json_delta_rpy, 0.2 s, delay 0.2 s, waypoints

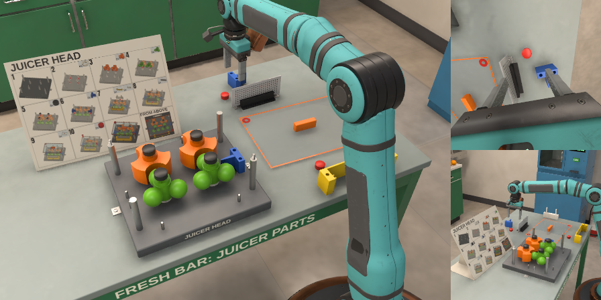R 813 -3 106, 0 1 -100, 100 4 0, 77. Base. Camera -253 559 884, 66 -32 -68, -45 -89 -1

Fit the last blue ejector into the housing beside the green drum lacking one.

{"arm": {"position": {"x": 52.7, "y": -25.7, "z": -34.9}, "rotation": {"roll": -0.4, "pitch": -0.3, "yaw": 0.4}}, "base": {"forward": -0.3, "left": -0.1, "turn_left": 0.0}}
